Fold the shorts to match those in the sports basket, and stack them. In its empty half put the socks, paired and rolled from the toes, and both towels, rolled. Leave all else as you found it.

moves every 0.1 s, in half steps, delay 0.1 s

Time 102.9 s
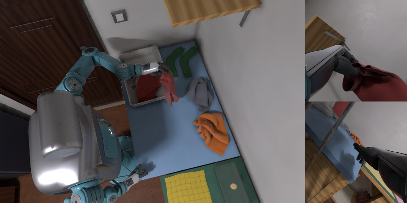C568 R459807248533593517582463544000t564596580i523581605m505585611e374733195 L505712376576564510436577492001t514465626i521449626m504449626e395721411

L506476502497496516500
L506476502500496515500
L506476502500496515500
L506476500497496516500
L506476500497496516500
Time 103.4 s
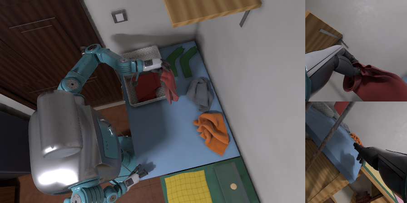C568 R459807248533593517582463544000t564596580i523581605m505585611e374733195 L506706376565575511426566488001t514465626i521449626m504449626e405715412

L506478500498498514500
L504480501498498512500
L502486501499498508500
L500492500
hold
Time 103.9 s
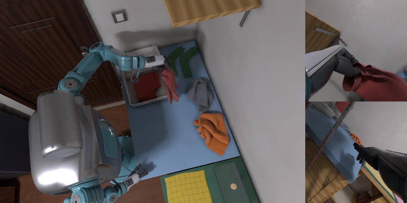C568 R459807248533593517582463544000t564596580i523581605m505585611e374733195 L507702376558581511420559486001t514465626i521449626m504449626e410711412

L500498500500500500500
hold
hold
hold
hold
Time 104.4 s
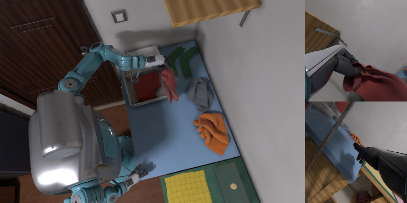C568 R459807248533593517582463544000t564596580i523581605m505585611e374733195 L507702376558581511420559486001t514465626i521449626m504449626e411711412

hold
hold
hold
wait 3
L498500506500498500500
L498500514500494500500
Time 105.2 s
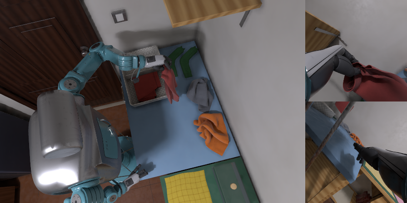C568 R459807248533593517582463544000t564596580i523581605m505585611e374733195 L507702376558581511420559486001t514465626i521449626m504449626e410711412

L495500523501492498500
L495500530501490496500
L492502531501490496500
L492504531501488496500
L492504531501488498500
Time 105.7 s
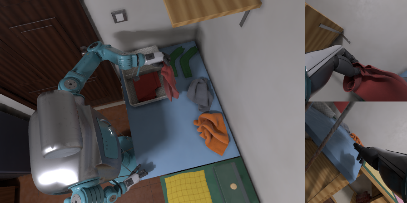C568 R459807248533593517582463544000t564596580i523581605m505585611e374733195 L505702382559580515423560480001t514465626i521449626m504449626e407711413

L492504531501490498500
L490504530501490496500
L491506529501488496500
L491506529501488496500
L491506529501490498500e481492507
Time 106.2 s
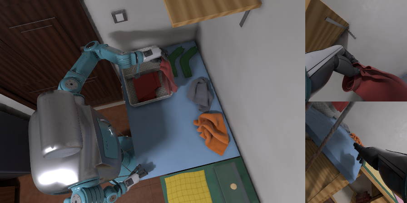C568 R459807248533593517582463544000t564596580i523581605m505585611e374733195 L503704391559578522427563472001t514465626i521449626m504449626e402711414

L491506529501490498500
L491506527501490498500
L490508526501490498500
L490510526501490498500
L488512525503490499500
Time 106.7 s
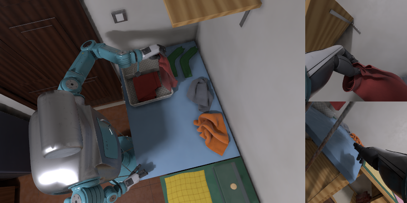C568 R459807248533593517582463544000t564596580i523581605m505585611e374733194 L500706399558576528431564466001t514465626i521449626m504449626e397710415

L488512525503488499500
L488514525501490498500
L488516525501490498500
L488516525501490498500
L488518524500490500500
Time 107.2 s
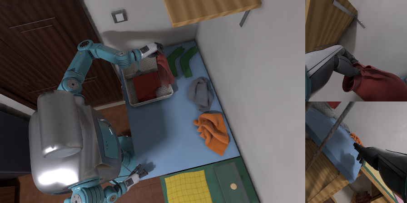C568 R459807248533593517582463544000t564596580i523581605m505585611e374733194 L497709405556575534435566461001t513465626i521449626m504449626e393710415

L486518523500490500500
L486518523503490499500
L488516519503492499500
L492512512500494500500
L496506507500496500500
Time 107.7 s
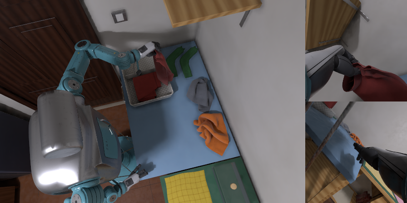C568 R459807248533593517582463544000t564596580i523581605m505585611e374733194 L494714411554574539439567457001t513465626i521449626m504449626e389710416

hold
hold
hold
hold
hold
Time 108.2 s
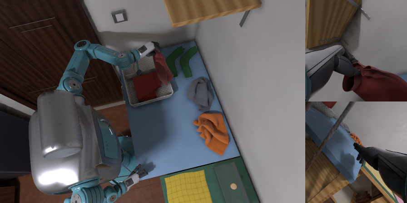C568 R459807248533593517582463544000t564596580i523581605m505585611e374733194 L493715412554574540440567456001t513465626i521449626m504449626e388710415

hold
hold
hold
hold
hold
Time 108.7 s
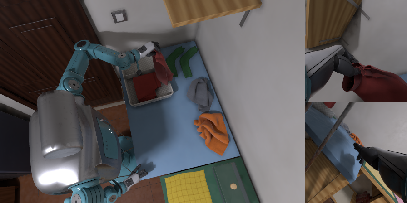C568 R459807248533593517582463544000t564596580i523581605m505585611e374733194 L493715412554574540440567456001t513465626i521449626m504449626e389710415

hold
hold
hold
hold
hold
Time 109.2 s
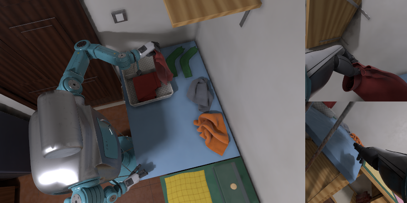C568 R459807248533593517582463544000t564596580i523581605m505585611e374733194 L493715412554574540440567456001t513465626i521449626m504449626e389710415

hold
hold
hold
hold
hold
